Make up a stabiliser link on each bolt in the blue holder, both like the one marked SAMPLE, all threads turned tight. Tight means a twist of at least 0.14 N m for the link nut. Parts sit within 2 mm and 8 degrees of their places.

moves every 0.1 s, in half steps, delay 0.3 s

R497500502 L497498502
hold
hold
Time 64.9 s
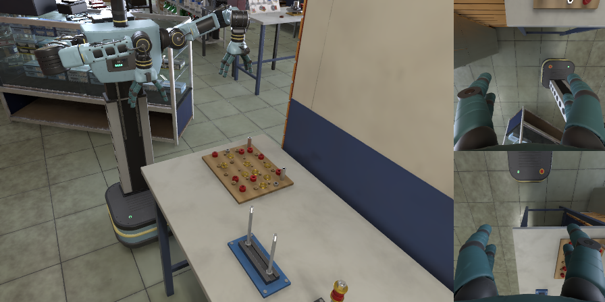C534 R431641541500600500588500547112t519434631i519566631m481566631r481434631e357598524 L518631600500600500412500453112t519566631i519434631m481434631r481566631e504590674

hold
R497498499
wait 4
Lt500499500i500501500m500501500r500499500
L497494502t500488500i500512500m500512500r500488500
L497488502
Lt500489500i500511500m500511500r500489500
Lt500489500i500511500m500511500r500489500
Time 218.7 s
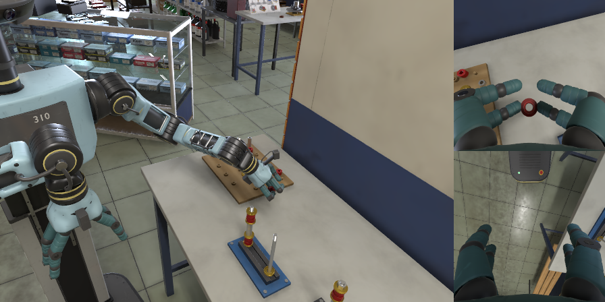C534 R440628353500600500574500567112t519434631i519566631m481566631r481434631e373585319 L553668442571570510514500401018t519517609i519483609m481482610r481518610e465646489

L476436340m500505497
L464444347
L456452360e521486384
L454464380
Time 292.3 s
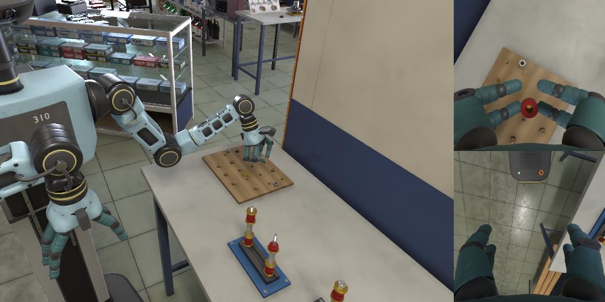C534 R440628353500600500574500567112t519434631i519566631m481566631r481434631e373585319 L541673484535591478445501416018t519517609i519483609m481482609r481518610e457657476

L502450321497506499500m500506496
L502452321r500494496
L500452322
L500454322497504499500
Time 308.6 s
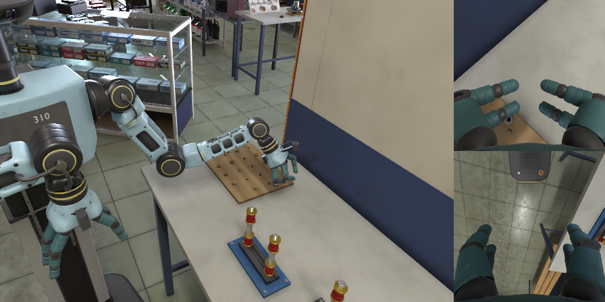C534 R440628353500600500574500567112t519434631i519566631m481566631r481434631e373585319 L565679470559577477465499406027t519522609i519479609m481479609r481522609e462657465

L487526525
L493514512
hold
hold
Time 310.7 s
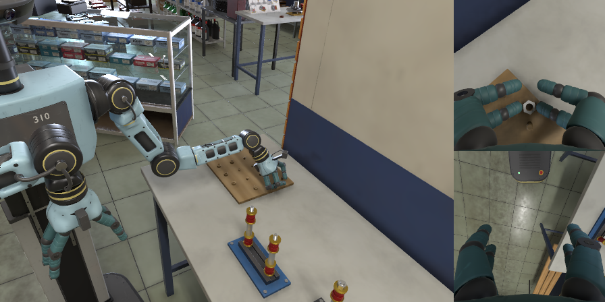C534 R440628353500600500574500567112t519434631i519566631m481566631r481434631e373585319 L562696482560578482471500404017t519517609i519484609m481483609r481517609e456659468

Lt500496497i500507496m500508494r500492495
Lt500503504i500495504m500500501r500500502
hold
hold
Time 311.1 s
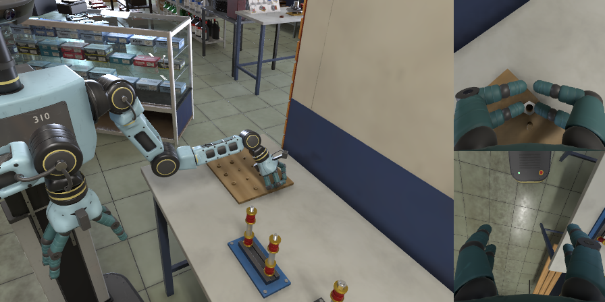C534 R440628353500600500574500567112t519434631i519566631m481566631r481434631e373585319 L562696482560578482471500404004t519511606i519491605m481486608r481514607e456659468

Lm500501501
L497492499r500498501
L497478499
L493460493
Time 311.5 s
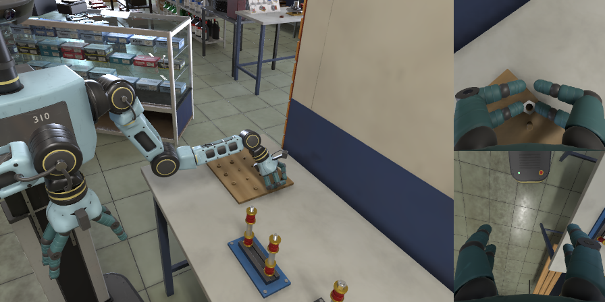C534 R440628353500600500574500567112t519434631i519566631m481566631r481434631e373585319 L562696482560578482471500404011t519514609i519487608m481485609r481515609e456659468

L488442477500502500500m500502499r500497499
L478430455500504500500m500503498
L468422431500506500500r500497498
L460416407500508500500e479512475
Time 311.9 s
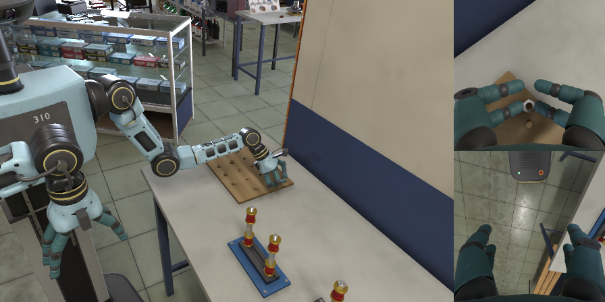C534 R440628353500600500574500567112t519434631i519566631m481566631r481434631e373585319 L561692481560578482471500404012t519514609i519486609m481484611r481515611e456660468

L451414389500512500500m500503497r500497497
L447412375498512501500
L442412368497514499500
L441414362497514499500m500504497
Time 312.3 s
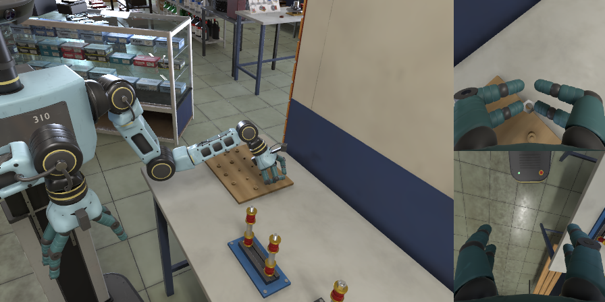C534 R440628353500600500574500567112t519434631i519566631m481566631r481434631e373585319 L556679468560578480468501405012t519514609i519486609m481485610r481514610e453662464

L439418359498514501500r500497497
L438422357498514501500
L438424357498514501500
L438430362498516501500m500504498
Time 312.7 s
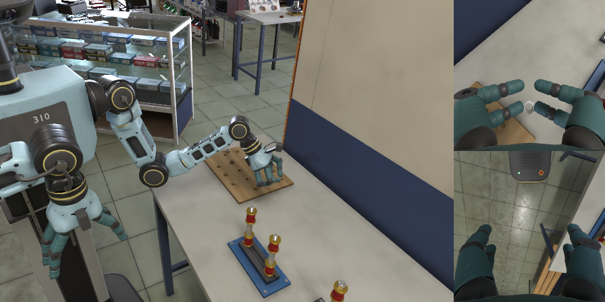C534 R440628353500600500574500567112t519434631i519566631m481566631r481434631e373585319 L549668450559577476462501407012t519514609i519486609m481485609r481514610e450663459

L442438368498514501500
L445450381498514501500
L453462397
L461476416500510500500m500505498e497494473
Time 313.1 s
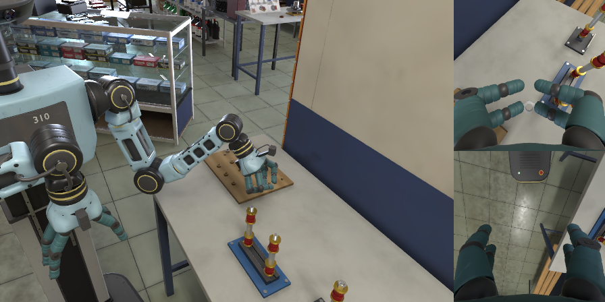C534 R440628353500600500574500567112t519434631i519566631m481566631r481434631e373585319 L539657428556578472455500410012t519514609i519486609m481485609r481514609e450663450

L470494438e493498485
L480504461r500496499
L489506479
hold
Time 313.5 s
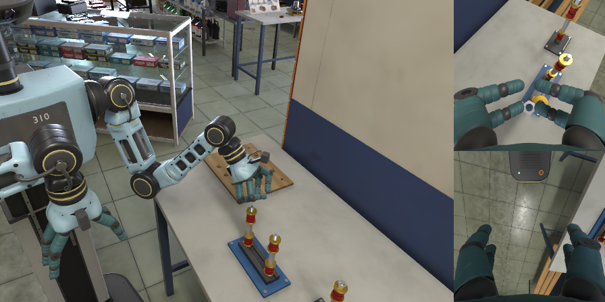C534 R440628353500600500574500567112t519434631i519566631m481566631r481434631e373585319 L532651411555578469450501413012t519514609i519486609m481486609r481515609e449661443

hold
hold
hold
L497502502r500495497
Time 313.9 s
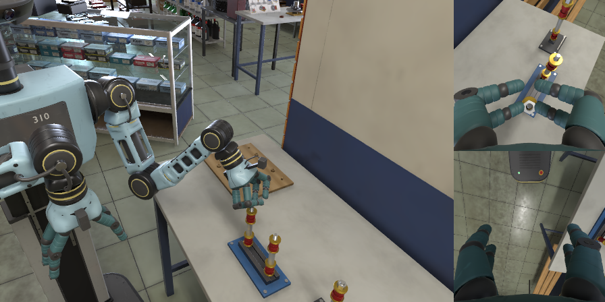C534 R440628353500600500574500567112t519434631i519566631m481566631r481434631e373585319 L531652408554578469450500414012t519514609i519486609m481486609r481515610e448662443

L497506502
L497510502
L497510502
L497510502m500505497
L498510501r500495497
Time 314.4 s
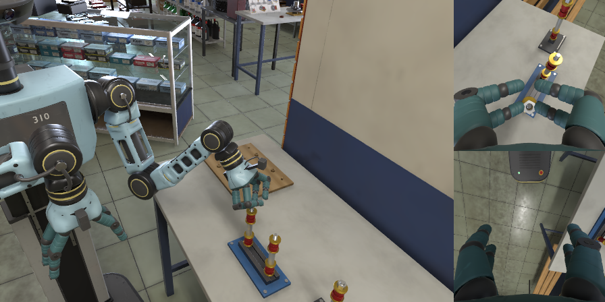C534 R440628353500600500574500567112t519434631i519566631m481566631r481434631e373585319 L531653408554578468449500414012t519514609i519486609m481486609r481515609e448662443

L498510501
L498510501t500506499i500494500m500499497r500501497
Lt500507499i500493500m500496497r500503497
L496504500t500506500m500495497r500504498
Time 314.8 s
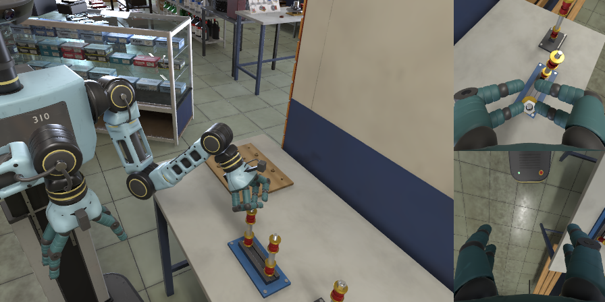C534 R440628353500600500574500567112t519434631i519566631m481566631r481434631e373585319 L531655408554578468449500414012t519514609i519486609m481486609r481515609e446662444

Lt500503500m500495499r500505499
Lm500496501r500504501
L498500501m500497502r500503502
hold
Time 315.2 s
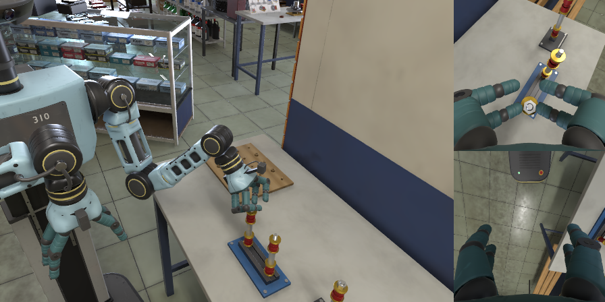C534 R440628353500600500574500567112t519434631i519566631m481566631r481434631e373585319 L531656408554578468449500414024t519520609i519480609m481482607r481518607e446663444

hold
Lm500500501
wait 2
L487486506
L477474517
L473466539498496501500
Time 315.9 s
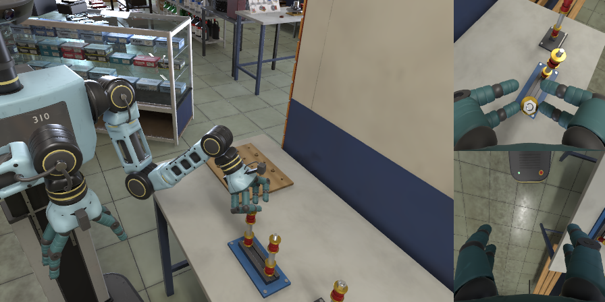C534 R440628353500600500574500567112t519434631i519566631m481566631r481434631e373585319 L531656408554578468449500414026t519521609i519479609m481479609r481521609e446663444

L478464566498492501500
L494474599500484500500
L510486627500476500500
L522502650500470500500
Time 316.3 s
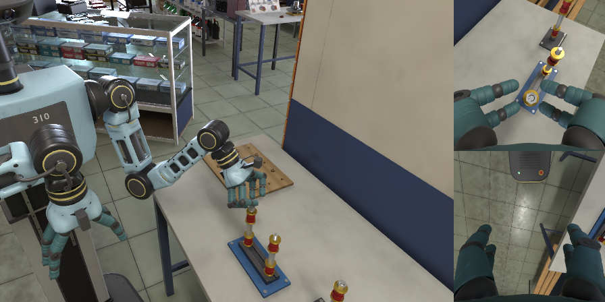C534 R440628353500600500574500567112t519434631i519566631m481566631r481434631e373585319 L528653412555578469450500413026t519521609i519479609m481479609r481521609e445663444

L529514664500466500500e503506546
L530524670502462499500e500506548
L528530674502460499500e496504545
L522536676503460501500e491504541
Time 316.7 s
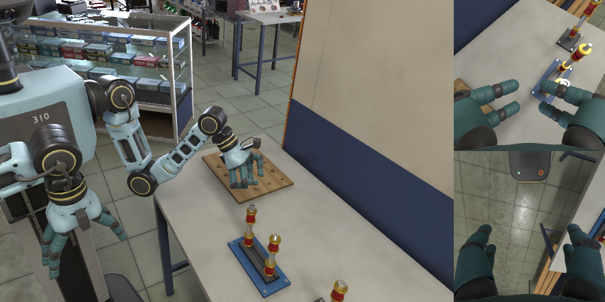C534 R440628353500600500574500567112t519434631i519566631m481566631r481434631e373585319 L530651431558578475461499408026t519521609i519479609m481479609r481521609e445663448

L515540676503458501500e490502540
L506544677503458501500
L499548676502458499500
L489552676502458499500
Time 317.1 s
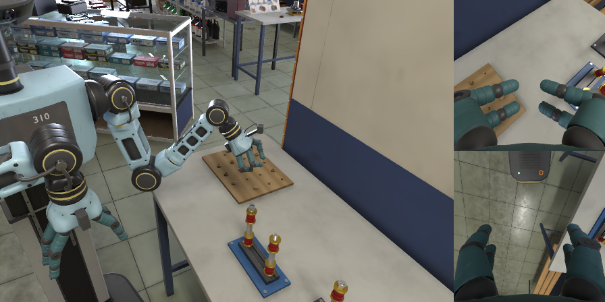C534 R440628353500600500574500567112t519434631i519566631m481566631r481434631e373585319 L535657461562578488483499401026t519521609i519479609m481479609r481521609e445664457

L479554672502458499500
L468556670502458499500
L462558667502458499500e478502528
L452562663503458501500e475502528
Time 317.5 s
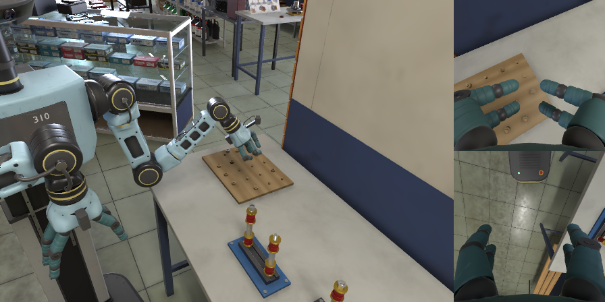C534 R440628353500600500574500567112t519434631i519566631m481566631r481434631e373585319 L535664485563578500502499400026t519521609i519479609m481479609r481521609e443665461

L443564660503458501500e475500528
L438564649503460501500
L437564635503464501500
L442558613502470499500
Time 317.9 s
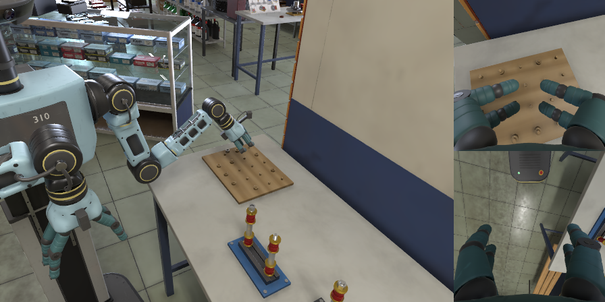C534 R440628353500600500574500567112t519434631i519566631m481566631r481434631e373585319 L530673511561578514523499403026t519521609i519479609m481479609r481521609e440665465

L448554593502474499500
L459546566502482499500
L470540545503486501500
L481526526
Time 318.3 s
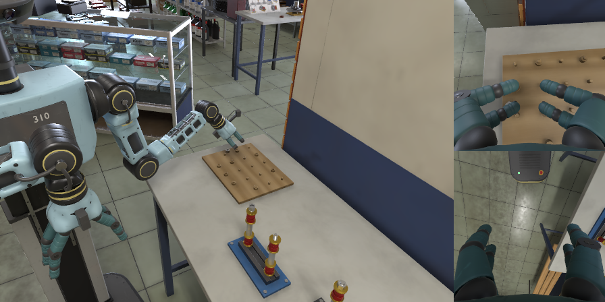C534 R440628353500600500574500567112t519434631i519566631m481566631r481434631e373585319 L520684534557578526542499409026t519521609i519479609m481479609r481521609e436665469

hold
hold
hold
hold
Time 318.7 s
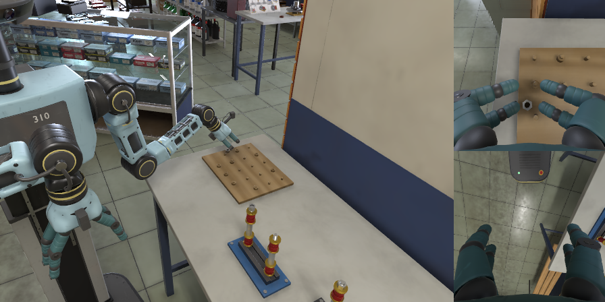C534 R440628353500600500574500567112t519434631i519566631m481566631r481434631e373585319 L516689539556578529547500412026t519521609i519479609m481479609r481521609e435665469

hold
L497510502
L497522502
L497532502
L497534499
L497530499
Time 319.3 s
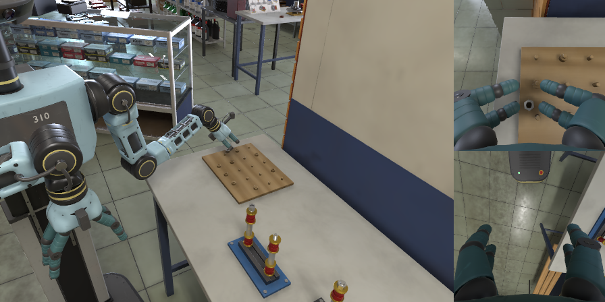C534 R440628353500600500574500567112t519434631i519566631m481566631r481434631e373585319 L516689540555578530548500412026t519521609i519479609m481479609r481521609e435665469

L497522499
L497514499
hold
hold
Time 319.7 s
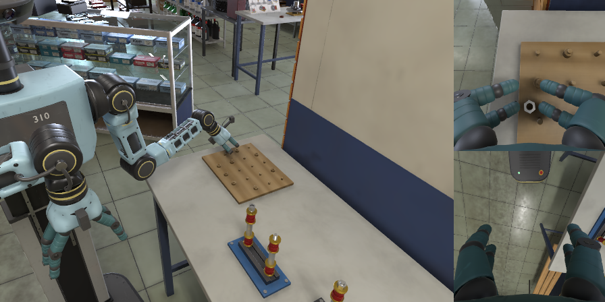C534 R440628353500600500574500567112t519434631i519566631m481566631r481434631e373585319 L516695540555578530548500412026t519521609i519479609m481479609r481521609e434665468

Lt500495500i500505500m500505500r500495500
hold
Lt500495500m500501500
Lt500498500m500501499
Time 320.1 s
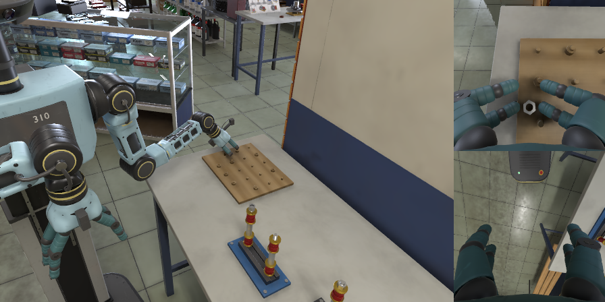C534 R440628353500600500574500567112t519434631i519566631m481566631r481434631e373585319 L516696540555578530548500412026t519521609i519479609m481479609r481521609e434665468

Lt500498499i500503498m500505497r500497498
Lt500496496i500508494m500511493r500492494
Lt500493494i500512491m500516490r500488491
Lt500493495i500511493m500516490r500489493
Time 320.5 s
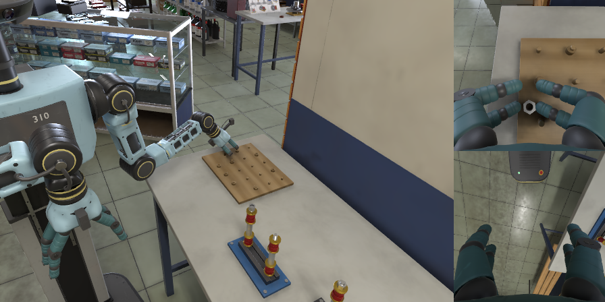C534 R440628353500600500574500567112t519434631i519566631m481566631r481434631e373585319 L516696540555578530547500412016t519516609i519484609m481480609r481517609e434665468

Lt500495498i500506497m500511494r500491495
Lt500504503i500492507m500500502r500501503
Lt500505504i500491508m500500503r500501504
hold
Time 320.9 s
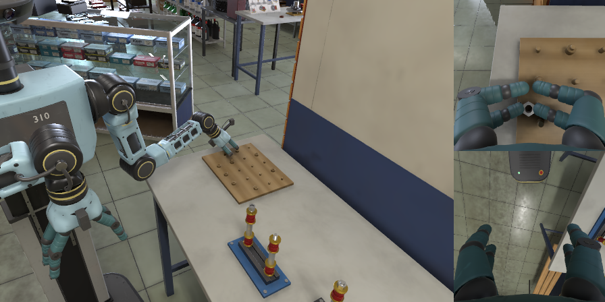C534 R440628353500600500574500567112t519434631i519566631m481566631r481434631e373585319 L516697540555578530547500412001t519510605i519493602m481486607r481513606e434665468

Lr500500502
Lm500502501
hold
L498498501r500499500
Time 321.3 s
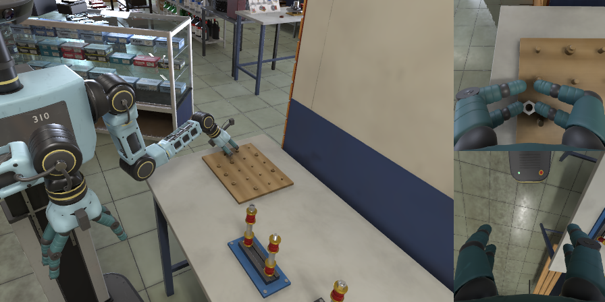C534 R440628353500600500574500567112t519434631i519566631m481566631r481434631e373585319 L516696540555578530548500412010t519513608i519488608m481485609r481515609e434665468

L498486501
L502470496500502500500m500502499
L515454479500506500500r500498499
L529444453499512498500m500503498
L546442423499520498500m500503498r500497499
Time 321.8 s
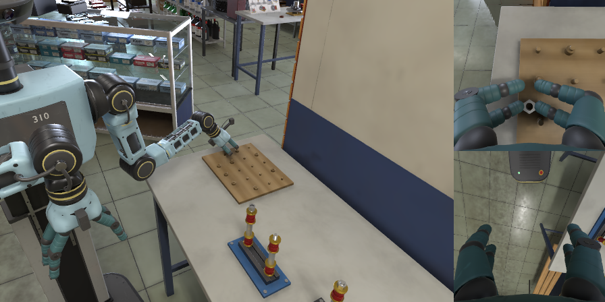C534 R440628353500600500574500567112t519434631i519566631m481566631r481434631e373585319 L516695540555578530547500412011t519514609i519486609m481485611r481515611e434665468

L560442398499528498500r500497498e517500489
L569442378500532500500m500503497
L574442363500536500500
L573442354500538500500
